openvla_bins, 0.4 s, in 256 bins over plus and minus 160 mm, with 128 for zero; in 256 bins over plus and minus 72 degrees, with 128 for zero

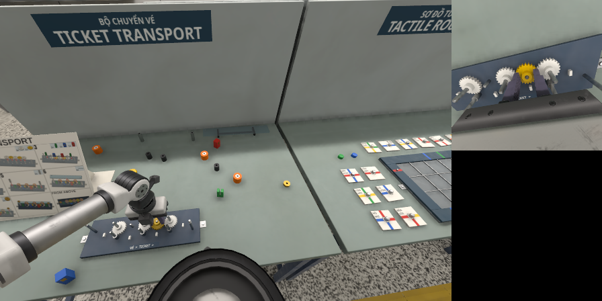R -241 246 617, 0 69 72, 99 -9 8, 27. Base. Camera 1470, 0 -69 -72

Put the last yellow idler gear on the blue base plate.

128 122 122 128 129 129 64 128 128 128
